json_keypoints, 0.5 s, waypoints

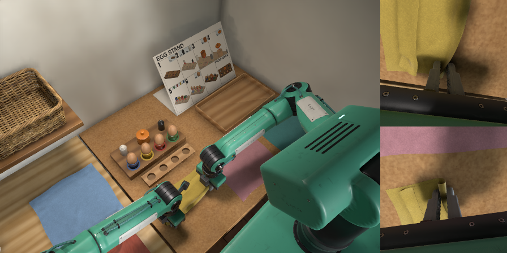R 415 -163 14, 0 0 -100, -100 0 0, 12. L 414 42 14, -1 1 -100, -100 1 1, 13. Base. Camera 90 266 1070, 44 -43 -79, -69 -72 1
{"right": {"points": [414.2, -162.7, 134.1, 430.4, -163.0, 14.1, 398.7, -163.0, 14.0]}, "left": {"points": [415.2, 41.0, 133.9, 397.9, 41.8, 14.0, 430.5, 41.6, 13.8]}, "base": [0.0, 0.0, 0.000]}

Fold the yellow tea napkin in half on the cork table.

{"right": {"points": [415.6, -162.5, 133.3, 430.4, -162.7, 13.4, 401.7, -162.7, 13.3]}, "left": {"points": [416.3, 41.1, 131.6, 401.4, 42.0, 11.8, 429.0, 41.8, 11.5]}}
